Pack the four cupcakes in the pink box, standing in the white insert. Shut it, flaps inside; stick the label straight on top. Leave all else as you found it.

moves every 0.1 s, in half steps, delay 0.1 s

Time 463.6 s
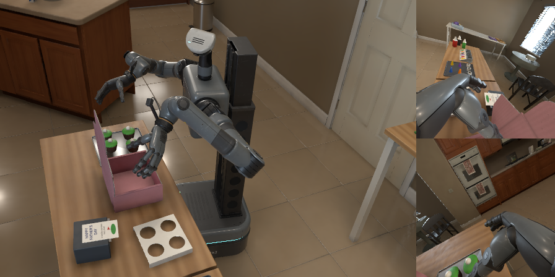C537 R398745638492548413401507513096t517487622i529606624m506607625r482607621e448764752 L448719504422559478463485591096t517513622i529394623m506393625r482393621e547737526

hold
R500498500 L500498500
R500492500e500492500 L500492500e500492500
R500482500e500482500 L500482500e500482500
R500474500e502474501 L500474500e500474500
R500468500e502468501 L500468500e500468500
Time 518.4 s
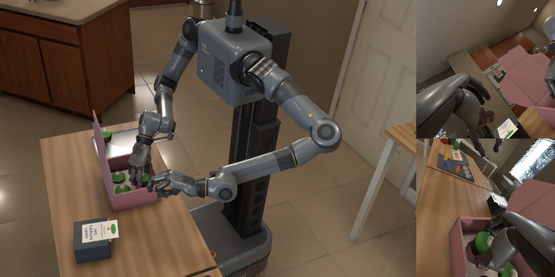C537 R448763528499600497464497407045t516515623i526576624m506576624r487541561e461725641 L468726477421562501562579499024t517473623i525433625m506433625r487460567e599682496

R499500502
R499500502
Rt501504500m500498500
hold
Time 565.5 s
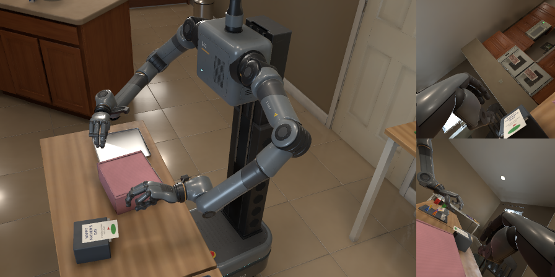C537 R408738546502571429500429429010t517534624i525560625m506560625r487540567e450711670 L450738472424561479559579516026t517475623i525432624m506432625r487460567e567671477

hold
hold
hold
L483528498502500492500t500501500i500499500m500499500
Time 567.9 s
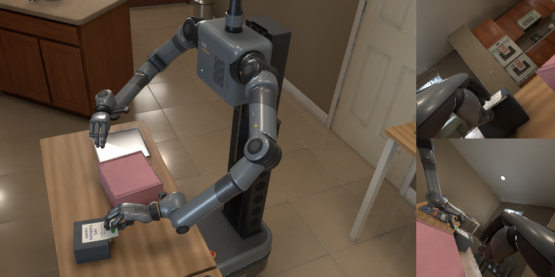C537 R408738546502571429500429429010t517533624i525561625m506560625r487540566e450711670 L432761468433573483570569518016t517469623i525436624m506438625r487460567e549687479

Lt500496500i500504500m500505500
Lt500496500i500504500m500505500
Lt500496500i500504500m500506500
Lt500496500i500504500m500506500
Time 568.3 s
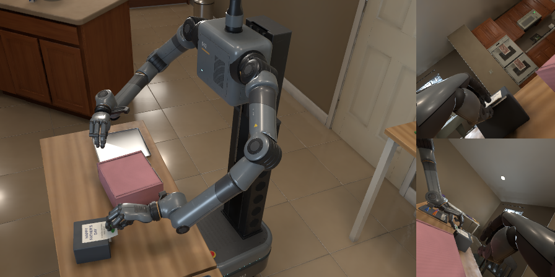C537 R408738546502571429500429429010t517533624i525561625m506560625r487540566e450711670 L432761468433573483570569518007t517465624i525441624m506444625r487460567e549687479

Lt500496500i500505500
Lt500499500i500505500m500501499
L500500500t500501500i500505500m500500499
Lt500496498i500500499m500504498r500500499
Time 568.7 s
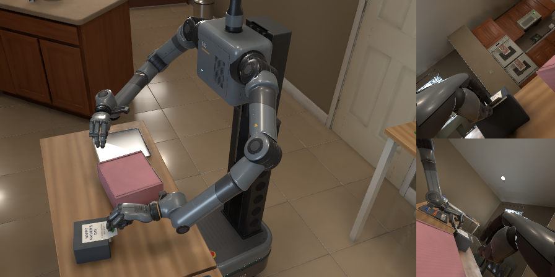C537 R408738546502571429500429429010t517533624i525561625m506560625r487540567e450711670 L432760468433573483570569518001t517464624i524446625m506446625r487460567e549687479

Lt500495498r500500497
Lt500494499
Li500501500r500500497
Lt500497499
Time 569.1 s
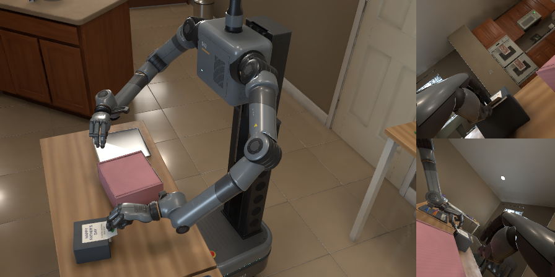C537 R408738546502571429500429429010t517533624i525561625m506560625r487540567e450711670 L432760468433573483570569518000t517462623i524445624m506446625r487460564e549687479

Lr500499498
L500498500
L504480500
L508458502e519470489
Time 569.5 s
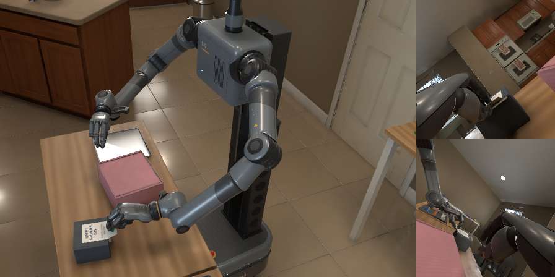C537 R408738546502571429500429429010t517533624i525561625m506560625r487540566e450711670 L432759468433573483570569518000t517462623i524446624m506447625r487459562e549686478

L512438504e527458487
L510426503r500500499e529456487
L507422504
L507418508500498500500t501497500
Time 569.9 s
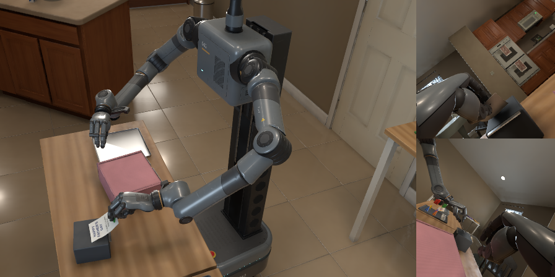C537 R408738546502571429500429429010t517533624i525561625m506560625r487540566e450711670 L435744469434573483571569518000t517461623i524446624m506449624r487459561e556676476

L510424525499496502500m500501500
L513436549497494505500
L516462575496492509500e514498503
L515486595495488511500e503520504
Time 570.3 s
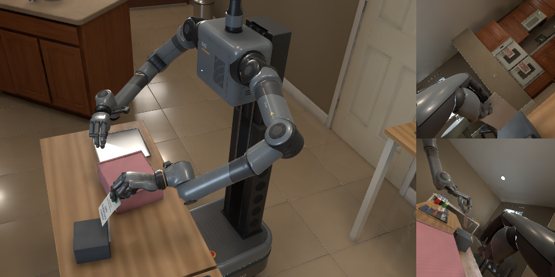C537 R408738546502571429500429429010t517533624i525561625m506560625r487540566e450711670 L437730479432570479567571520000t517461623i524445625m506448625r487459561e562671476

L515500604496486512500e492542507
L516504606496486512500e486556511
L517504605495486511500e479566516
L515504604495486511500e473576522
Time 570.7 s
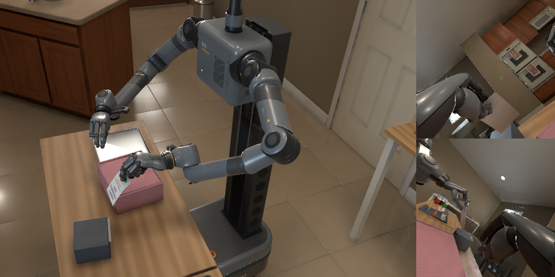C537 R408738546502571429500429429010t517533624i525561625m506560625r487540566e450711670 L441730501430564469559577524000t517461623i524445625m506448625r487459561e559682478

L513504605496488512500e467582530
L509508603497490510500t500498499i500502499e462584539
L496512594496492507500e456578543
L484518581497494505500e453568546
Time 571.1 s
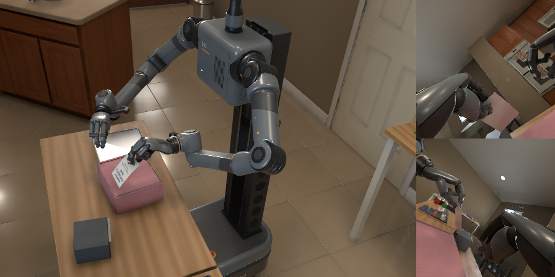C537 R408738546502571429500429429010t517533624i525561625m506560625r487540566e450711670 L443731523428558462552581527000t517461623i524446624m506448625r487459561e551700486

L473520572e451558545
L469522563e455546540
L479514537
hold
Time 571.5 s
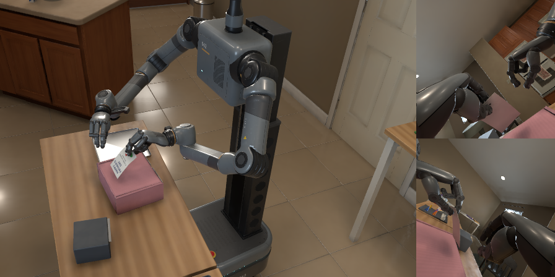C537 R408738546502571429500429429010t517533624i525561625m506560625r487540566e450711670 L437735535428557460550582527000t517461623i524446624m506448625r487459561e542710494

hold
hold
hold
hold
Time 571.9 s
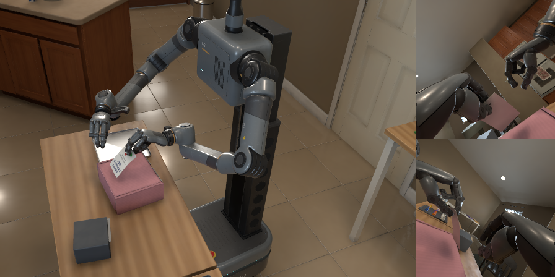C537 R408738546502571429500429429010t517533624i525561625m506560625r487540566e450711670 L437735535428557461550582527000t517461623i524446624m506448625r487459561e542710494

R513508484499498502500 L497516505487500494500
R529516465 L498532508478502487500
R533518456 L504538509481502488500
R532518458 L509536509487500494500
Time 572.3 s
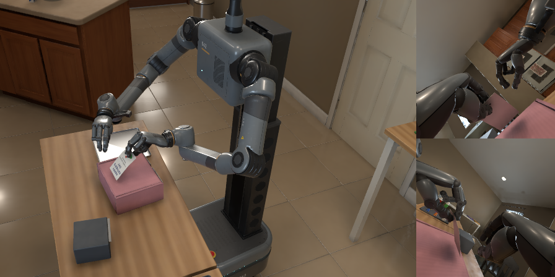C537 R413740540502570429501429430010t517533624i525561625m506560625r487540566e451714666 L437741536431557455556581517000t517461623i524446624m506448625r487459561e541711496

R531518460500498500500 L513538511
R529518465 L513536509
R518510478 L514530507e502504505
L513528506
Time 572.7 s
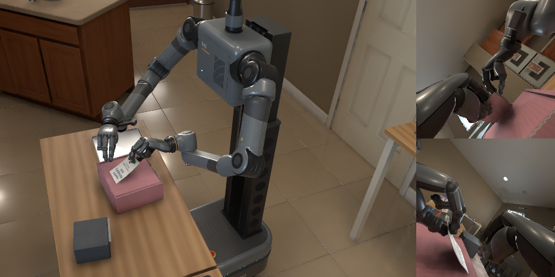C537 R419744532502570429501429430010t517533624i525561625m506560625r487540566e452716661 L440748538432556453556581515000t517461623i524446624m506448625r487459561e541714498

L512526508
L512522508
L509512504
hold
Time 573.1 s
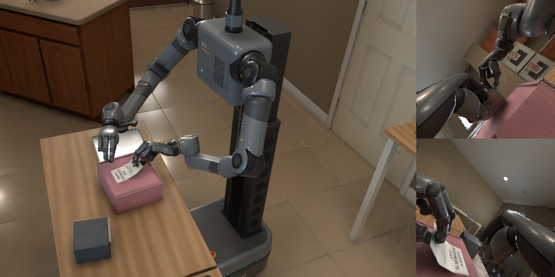C537 R419744532502570429501429430010t517533624i525561625m506560625r487540566e452716661 L443753540432556453556581516000t517461623i524446624m506448625r487459561e542715500

hold
L498500499
R504502497 Lt501496499i500503499m500502499r500500501
R511514483 Lt502488496i499507497m500506497
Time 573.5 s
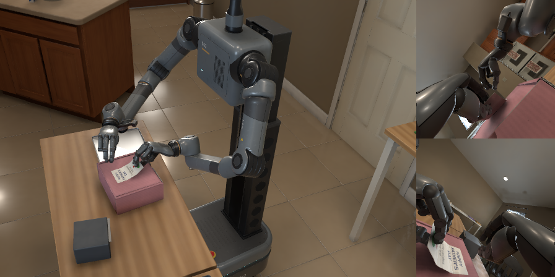C537 R419744532502570429501429430010t517533624i525561625m506560625r487540566e452717661 L442753539432556453556581516000t517461623i524446624m506448625r487459561e542715500

R521528468 Lt503479491i499511495m500511494r500500499
R524534461 Lt503476489i499513494m500512493r500500497
R521536463502502501500 Lt502482492i499509496m500509495r500500498
R513534479 Lt501494498i500503499m500503499r500500501
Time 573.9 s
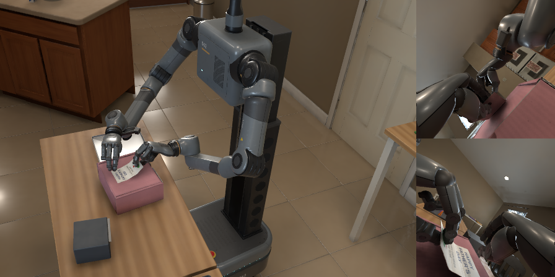C537 R423750526502570429501429430010t517533624i525561625m506560625r487540566e455720655 L442753539432556453556581516000t517459623i524447624m506449624r487459560e542715500

R505532494e522516482 Lt500502500i500499500m500499500
R502520501 Lt500502500i500498500m500498500r500500502
Lt500503500i500498500m500497500
Lt500503500i500497500m500497500
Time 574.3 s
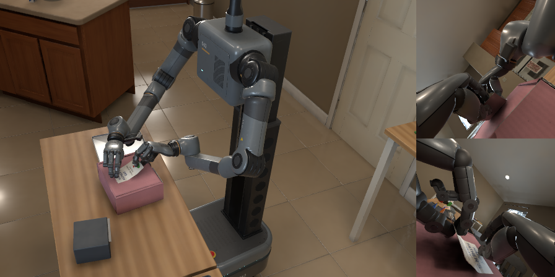C537 R424755524502571429501429429008t517535623i525561625m506560625r487540566e458723651 L442753539432556453556581516000t517462623i524445624m506447624r487459561e542715500

Rt499497500 Lt500507500i501494500m500492500r500500501
Lt500509501i501493501m500490500r500501503
Lt499510501r500501504
Rt499496501 Lt499508501
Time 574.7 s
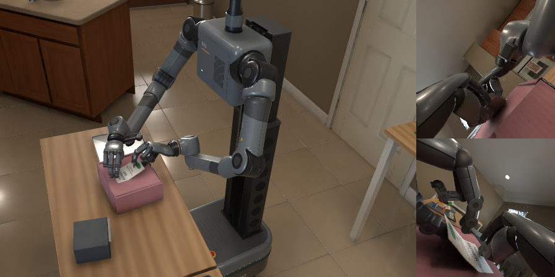C537 R424755524502571429501429429008t517535623i525561625m506560625r487540566e458723651 L442753540432556453556581516016t518470623i525438624m506438624r487460564e542715500

Li500499500r500500502
Rt499495502 Li500499500
Lt498502500r500500501
Lt498501500
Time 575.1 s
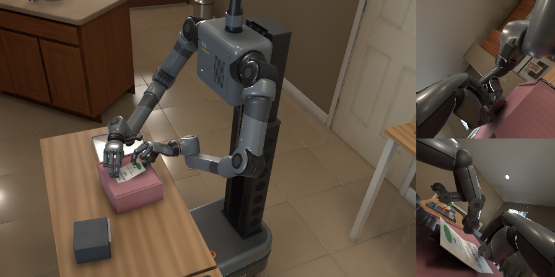C537 R424755524502571429501429429008t517535624i525561625m506560625r487540566e458723651 L442753540432556453556581516021t518474624i525437625m506436625r487460566e542715500

R498504499t499494501 Lt498500500
hold
R500502500500500500500 Lt498499500
R500502500t499493501 Lt498499500
Rt499493501 Lt498499500
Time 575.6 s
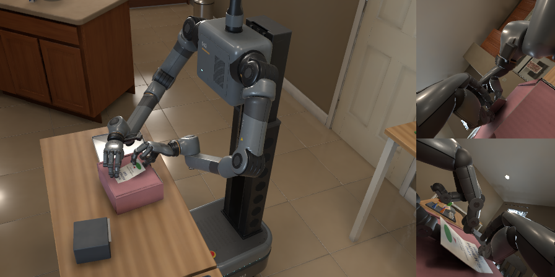C537 R424755524502571429501429429009t517535623i525561625m506560625r487540566e458723651 L442753540432556453556581516020t517473624i525437625m506436625r487460567e542715500

Lt498499500
hold
Lt499499500
Rt499493502
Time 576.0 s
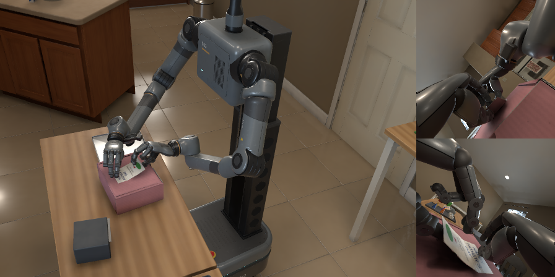C537 R424755524502571429501429429009t517534623i525561625m506560625r487540566e458723651 L442753540432556453556581516018t516471624i525437625m506436625r487460567e542715500

hold
hold
Rt499493501 Lt501499500
L502500501
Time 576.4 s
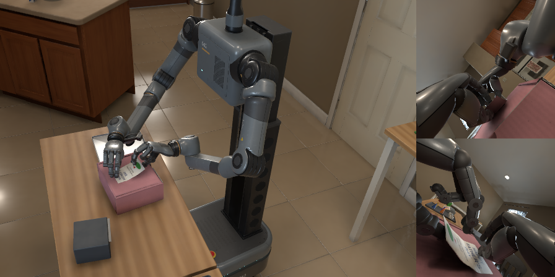C537 R424755524502571429501429429010t517534624i525561625m506560625r487540566e458723651 L443753539432556453556581516018t516471624i525437625m506436625r487460567e542715500

Rt499493501 L505500503
L506500505
L508500506
Rt499492501 L509500504
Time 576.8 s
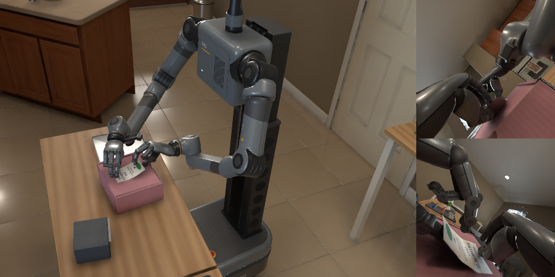C537 R424755524502571429501429429010t517534623i525561625m506560625r487540566e458723651 L444753540432556453556581516017t517470624i525437625m506436625r487460567e543715500

L509500504
L508500506
L508500506
L509500504
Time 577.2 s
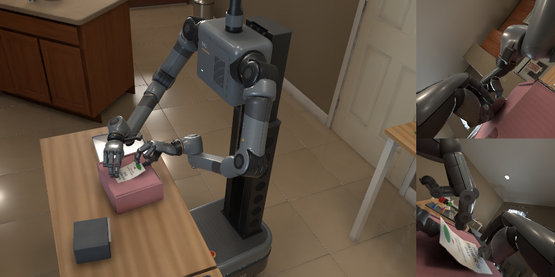C537 R424755524502571429501429429010t517533623i525561625m506560625r487540566e458723651 L446753541432556453556581516017t517470624i525437625m506436625r487460567e544716500

hold
Rt499493502
hold
hold
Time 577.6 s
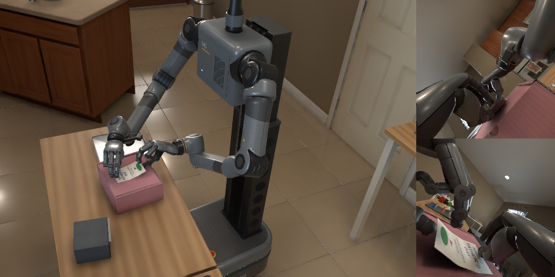C537 R424755524502571429501429429010t517533623i525561625m506560625r487540566e458723651 L447753542432556453556581516017t517470624i525437625m506436625r487460567e544716500

hold
hold
L497502501
hold
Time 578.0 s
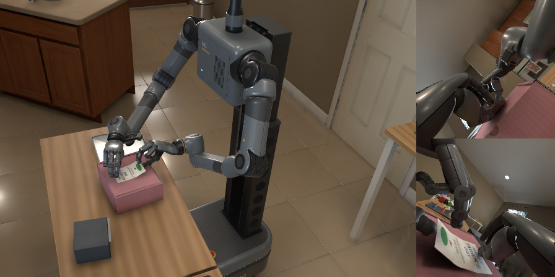C537 R424755524502571429501429429010t517533624i525561625m506560625r487540566e458723651 L447753542432556453556581516017t517470624i525437625m506436625r487460567e544716500

hold
L524498501505500498500t500499500i500501500m500501500
L550498503510500498500
L563500504512498499500t501492498i500504499m500504499r500500499e538490487
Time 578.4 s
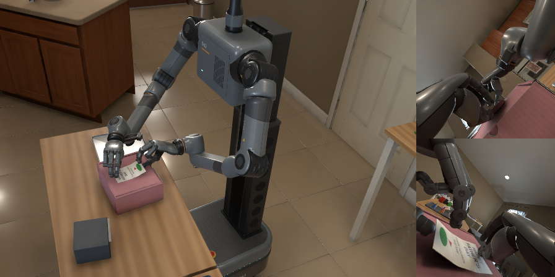C537 R424755524502571429501429429010t517534624i525561625m506560625r487540566e458723651 L450753542433558454557580518016t517470624i525437625m506437625r487460567e548715499

Rt498492501 L561502504514498498500t500498500i500502500m500502500r500500501e535490488
L555508503514498498500t500495498i500502499m500502499r500499500
L547520501513498497500t501487496i500506498m500506497r500500498
L524536496512498499500t500499500i500500501m500501500r500500499
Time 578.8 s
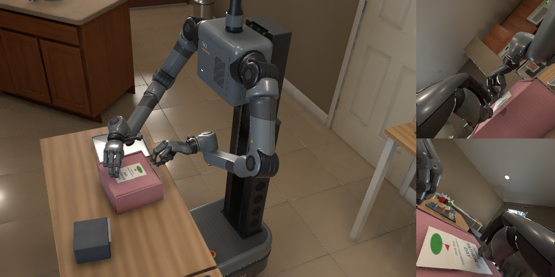C537 R424755524502571429501429429010t517533623i525561625m506560625r487540566e458723651 L463754543434563460558577527008t517464622i525440624m506440624r487459567e556713497

L503550495510498498500t501494498i500503499m500503499r500500499
R507508508 L489550495505498498500t501489496i499507498m500506498r500500497
R517510515 L486538493503498499500t500503501i500501500m500499501r500500501
R527508518t500492502 L491520496t500500501i500501500m500500501r500500499
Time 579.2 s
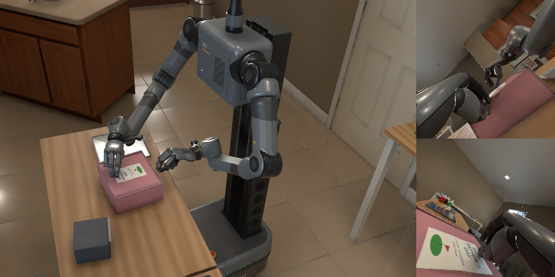C537 R425755525502571429501429429009t515534623i525561625m506560625r487540566e460723653 L464764542435566463558575532000t518455620i524444623m506446622r487460564e556716500

R533506519502500501500t501491502 Lt499510503i500497501m500495502r500500503
R536506518 Lm500495502
R534508517500500500500 Lm500495502
R531508518t502491502 Lm500495503
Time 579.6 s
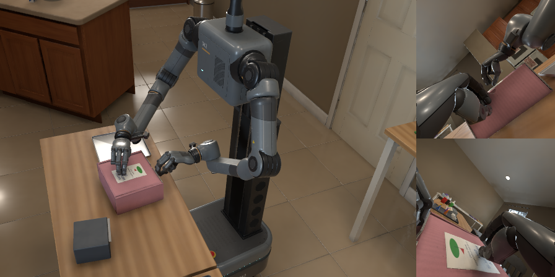C537 R432755529501571429501429429009t516534623i525561625m506560625r487540566e463724658 L463766542435566463558575532005t517464623i525442624m506444623r487460567e556716501

R531506518t502490502 Lm500494503
R534506517
R532506516t501490502 Lm500494502
R530508520t501490502
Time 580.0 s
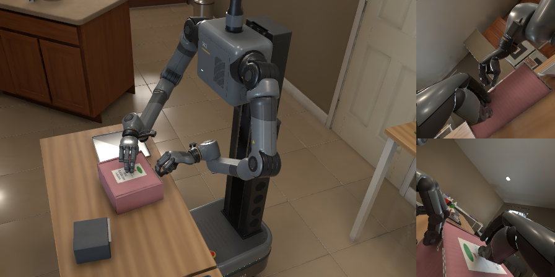C537 R439755532501571429501429429010t517534623i525561625m506560625r487540566e468725663 L463766542435566463558575533007t516466623i525441624m506443624r487460567e556716501

R525508521 Lm500494502
R504506527 Lm500494502
R480506526t500490502
R454504506
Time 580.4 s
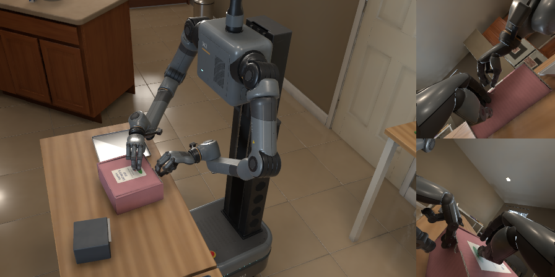C537 R442756537501571429501429429010t519533624i525561625m506560625r487540566e470724668 L463766542435566463558575533008t516466623i525441624m506440625r487460567e556716501

R440504481t497490502
R432506466
R434506462t495491502 L500500496m500499500
R443506458t495491501 L518490491m500500499
